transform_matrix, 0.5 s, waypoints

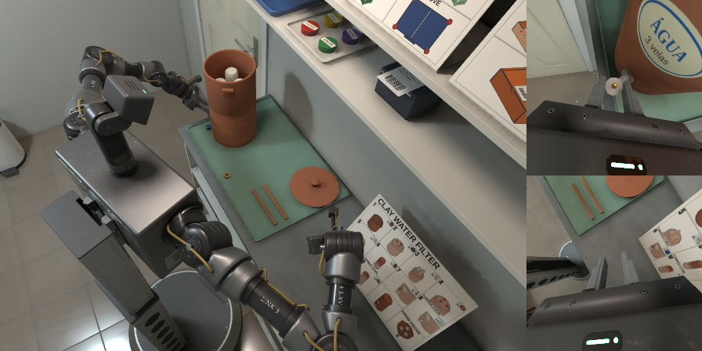R 367 -411 258, 30 40 -87, 80 -59 0, 26. L 626 406 81, 50 -40 -77, -62 -78 0, 29. Base. Camera -137 -631 1317, 43 39 -81, 68 -73 1
right matrix: 0.514 0.805 0.296 0.367 0.698 -0.593 0.401 -0.411 0.498 0.001 -0.867 0.258; gripper: 0.026
left matrix: 0.602 -0.623 0.500 0.626 -0.477 -0.782 -0.400 0.406 0.640 0.002 -0.768 0.081; gripper: 0.029
base: 0.000 0.000 0.000

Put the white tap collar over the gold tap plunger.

right matrix: 0.514 0.805 0.296 0.367 0.698 -0.593 0.401 -0.411 0.499 0.001 -0.867 0.258
left matrix: 0.600 -0.622 0.503 0.627 -0.476 -0.783 -0.401 0.406 0.643 0.002 -0.766 0.084; gripper: 0.023
